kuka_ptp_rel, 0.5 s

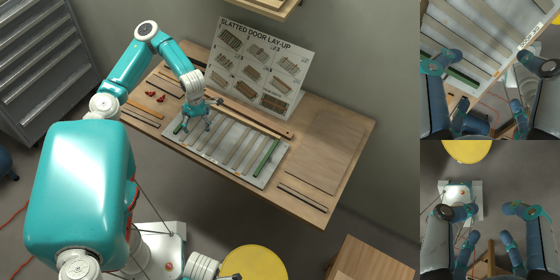R joints 89 84 -69 127 -73 90 19, 364 -292 938, 0 -1 -100, -70 -71 1, 46, tips 0 -29 123, 29 0 123, 0 29 123, -29 0 123. L joints 85 84 -62 128 -73 92 20, 362 293 943, 1 0 -100, 71 -71 0, 93, tips 0 53 123, 54 0 123, 0 -54 123, -54 0 123. Torso joints 334. Base. Camera 399 -490 2005, 1 55 -84, 100 -5 -3

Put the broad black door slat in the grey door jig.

R: PTP_REL {A1 0.08, A2 0.13, A3 0.09, A4 0.33, A5 0.08, A6 -0.03, A7 0.24}
R: GRIP(45.8)
L: PTP_REL {A1 0.04, A2 0.21, A3 0.10, A4 0.29, A5 0.09, A6 -0.03, A7 0.12}
L: GRIP(93.3)
SET_base({forward 84.6, left 0.0, turn_left -0.08})
